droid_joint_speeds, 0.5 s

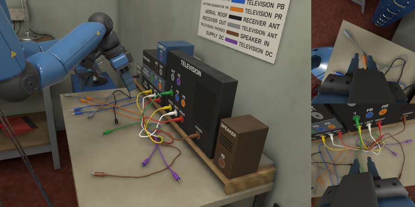R joints -42 13 98 -17 -92 40, 488 71 979, 42 0 -91, -1 -100 0, 27. L joints 26 0 93 -16 -88 76, 385 431 848, -6 28 -96, 98 21 0, 27. Torso joints 785. Base. Camera 236 -730 1308, 36 83 -43, 92 -38 5

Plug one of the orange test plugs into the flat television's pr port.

[0.00, 0.00, 0.00, 0.00, 0.00, 0.00, 0.72, -0.14, 0.16, -0.18, -0.11, -0.22, 0.75, 0.71, 0.000, 0.000, 0.000, 0.000]
